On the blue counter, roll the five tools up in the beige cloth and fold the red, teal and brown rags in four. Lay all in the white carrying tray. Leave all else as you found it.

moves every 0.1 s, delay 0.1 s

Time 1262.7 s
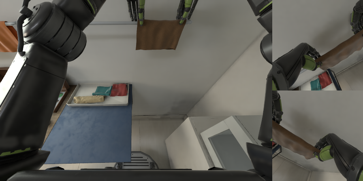C549 R553527386493600506495494600012t515534625i521560626m504561627r488560622l473554609e585517297 L505526384515599505495506400013t515468625i521440627m503441627r487444623l473449609e455517303 E500549

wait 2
R498500497 L498499497
R498499497 L498498498
R499498497 L498497498e507496496
R499497497 Lr500503499e507495496
L498496497
R498498498t500508498i500493498m500495498 L498495497t501483495
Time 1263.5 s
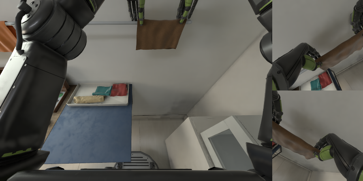C549 R553526386493600505495494600010t515535625i521559626m504560626r487559622l473554609e584517297 L506525384515599505495506400013t515469625i521441627m504442627r487444622l473449609e456516302 E500549

R498499498 Lm501507497r500503499
Rt500505498m500497499 L499498497
R499501498t501506498i500495498m500496499r500499500l500499500 L499500498t500490497i500505498m500506497
R499500499t501506498i500494498 Lm500505498
Rt501507498 L499502499t500492498i500505498r500501500
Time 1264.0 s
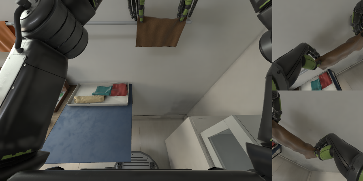C549 R553525386493600506495494600002t515540623i521556625m504558625r488557621l473554609e583516298 L505523385515599506495506400004t516463624i521444626m504444626r487447621l473449609e458514302 E500549

R498500498i499494498r500499500 L499501498t500491497i500506498
Lt500489497
R498499498t501508497 L498501498i500506498m500505498r500501500
Rm500496498r500499500
L498501498i499507497r500501499l499501500
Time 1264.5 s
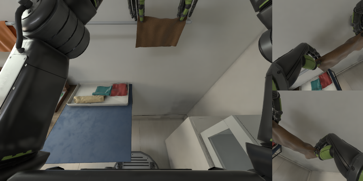C549 R553525386493600505495494600001t515540623i521556625m504557625r488556622l473553609e582516298 L506523385515599505495506400003t516462624i521445625m504445626r487448622l473449609e459514301 E500549

R499498499m500496499 L498501498t500490496r500501499
Rr500499500 L499501498i499507498l500501500
R498498498 L499501499
R498498498501500500500i500494498l500499500 L499500498
R499497498r500499499
